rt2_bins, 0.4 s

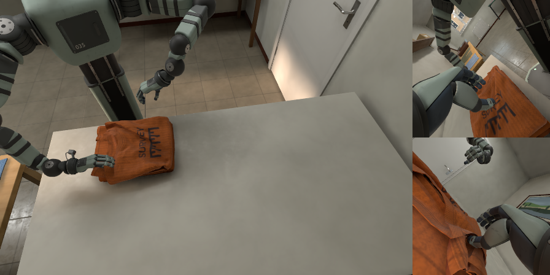R 451 -164 863, 28 65 -70, 29 64 71, 35, tips 13 16 104, 18 63 105, 3 63 105, -11 64 102. L 354 103 1011, -7 -15 -99, 39 90 -17, 35, tips 13 -15 104, 18 -63 105, 3 -63 105, -10 -63 102. Base. Camera 1021 -36 1701, -46 28 -84, 54 84 -2

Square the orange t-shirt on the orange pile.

0 129 130 136 129 127 128 145 128 128 128 128 128 128 128 128 128 128 128 128 128 128 128 128 128 128 144 128 128 128 128 128 128 128 128 128 128 128 128 128 128 128
